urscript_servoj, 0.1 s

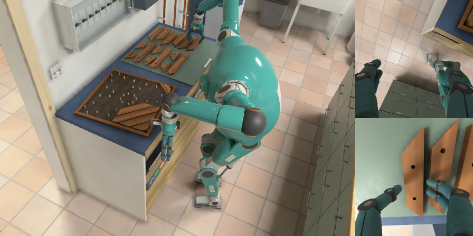R joints 57 120 -93 85 133 -47 -19, 236 -704 46, 1 -1 -100, 94 -33 1, 50, tips 0 -34 145, 12 33 147, -12 33 146. L joints 73 129 -52 130 -63 77 -65, 301 415 225, 0 -1 -100, 0 -100 1, 126, tips 0 75 145, 12 -74 147, -12 -74 147. Torso joints 433. Base. Camera 238 1226 1209, 3 -70 -71, -99 -10 6
servoj([0.9954, 2.0862, -1.6234, 1.4760, 2.3220, -0.8163, -0.3325]) # right
rq_move(154) # right
set_thumb([0.000, -0.034, 0.145]) # right
set_index([0.012, 0.033, 0.147]) # right
set_middle([-0.012, 0.033, 0.146]) # right
servoj([1.2723, 2.2556, -0.9073, 2.2741, -1.0925, 1.3520, -1.1275]) # left
rq_move(0) # left
set_thumb([0.000, 0.075, 0.145]) # left
set_index([0.012, -0.074, 0.147]) # left
set_middle([-0.012, -0.074, 0.147]) # left
set_torso([0.433])
set_base([0.000, 0.000, 0.0000])

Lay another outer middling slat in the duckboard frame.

servoj([0.9890, 2.0968, -1.6386, 1.5029, 2.3317, -0.7825, -0.3304]) # right
